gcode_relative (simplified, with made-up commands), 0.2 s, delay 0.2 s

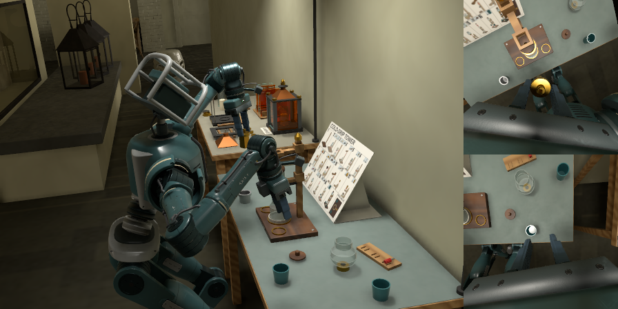R 340 -396 268, 26 4 -96, 19 -98 1, 36. L 309 14 383, 14 -12 -98, -61 -79 1, 39. Base. Camera 49 -1575 897, 12 93 -35, 99 -16 -7

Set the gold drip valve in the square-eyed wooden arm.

T2 G91 G1 X26.0 Y-0.6 Z1.1 A0.0 B-0.2 C12.1 S0.0
